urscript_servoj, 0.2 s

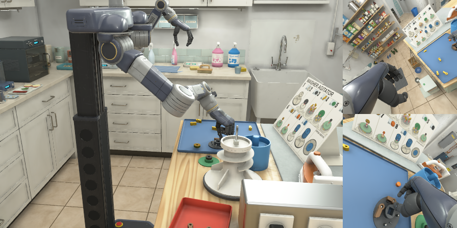R joints 16 56 -97 82 19 -82 96, 509 -30 49, 0 0 -100, 95 -32 0, 7, tips 15 31 124, 15 62 125, 7 44 74, -10 40 66, -22 39 60. L joints 104 74 -34 116 94 -110 5, 281 422 406, 0 0 -100, -100 0 0, 40, tips 15 -19 124, 21 -74 125, 4 -75 125, -12 -75 122, -27 -77 109. Torso joints 745. Base. Camera 406 -1359 635, -10 94 -34, 99 10 0
servoj([0.2729, 0.9797, -1.6956, 1.4290, 0.3366, -1.4251, 1.6825]) # right
rq_move(237) # right
set_thumb([0.015, 0.031, 0.124]) # right
set_index([0.015, 0.062, 0.125]) # right
set_middle([0.007, 0.044, 0.074]) # right
set_ring([-0.010, 0.040, 0.066]) # right
set_little([-0.022, 0.039, 0.060]) # right
servoj([1.8110, 1.2842, -0.6015, 2.0313, 1.6432, -1.9128, 0.0943]) # left
rq_move(149) # left
set_thumb([0.015, -0.019, 0.124]) # left
set_index([0.021, -0.074, 0.125]) # left
set_middle([0.004, -0.075, 0.125]) # left
set_ring([-0.012, -0.075, 0.122]) # left
set_little([-0.027, -0.077, 0.109]) # left
set_torso([0.745])
set_base([0.000, 0.000, 0.0000])

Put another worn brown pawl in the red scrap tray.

servoj([0.2317, 0.9842, -1.6793, 1.3957, 0.3440, -1.4039, 1.6590]) # right
set_index([0.015, 0.062, 0.126]) # right
set_middle([0.006, 0.044, 0.074]) # right
set_little([-0.021, 0.039, 0.060]) # right
servoj([1.8110, 1.2838, -0.6021, 2.0302, 1.6424, -1.9126, 0.0930]) # left
rq_move(148) # left
set_index([0.021, -0.073, 0.125]) # left
set_little([-0.027, -0.078, 0.109]) # left
set_base([0.000, 0.000, 0.0001])
